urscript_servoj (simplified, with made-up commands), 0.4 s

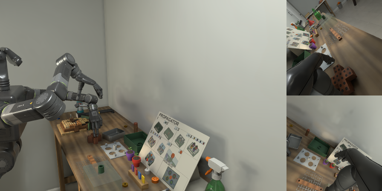R joints 110 40 -66 109 -99 102 -120, 438 -139 379, 0 0 -100, 99 10 0, 96, tips 15 -12 123, 21 106 124, 4 106 125, -13 107 122, -28 104 102. L joints 74 45 -77 94 100 -61 -41, 471 126 73, 0 0 -100, -13 99 1, 96, tips 15 12 123, 24 -104 125, 6 -106 126, -10 -40 66, -21 -39 60. Torso joints 311. Base. Camera 364 -1448 713, 27 93 -25, 96 -28 -1
right: servoj([1.9145, 0.7063, -1.1589, 1.9094, -1.7199, 1.7749, -2.0893])
right: rq_move(0)
right: set_thumb([0.015, -0.012, 0.123])
right: set_index([0.021, 0.106, 0.124])
right: set_middle([0.004, 0.106, 0.125])
right: set_ring([-0.013, 0.107, 0.122])
right: set_little([-0.028, 0.104, 0.102])
left: servoj([1.2873, 0.7846, -1.3495, 1.6431, 1.7535, -1.0711, -0.7111])
left: rq_move(0)
left: set_thumb([0.015, 0.012, 0.123])
left: set_index([0.024, -0.104, 0.125])
left: set_middle([0.006, -0.106, 0.126])
left: set_ring([-0.010, -0.040, 0.066])
left: set_little([-0.021, -0.039, 0.060])
set_torso([0.311])
set_base([0.000, 0.000, 0.0000])

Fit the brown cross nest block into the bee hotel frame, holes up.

left: servoj([1.2407, 0.7747, -1.3575, 1.6218, 1.7310, -1.0361, -0.7409])
left: rq_move(13)
left: set_thumb([0.015, 0.007, 0.124])
left: set_index([0.024, -0.100, 0.125])
left: set_middle([0.006, -0.101, 0.125])
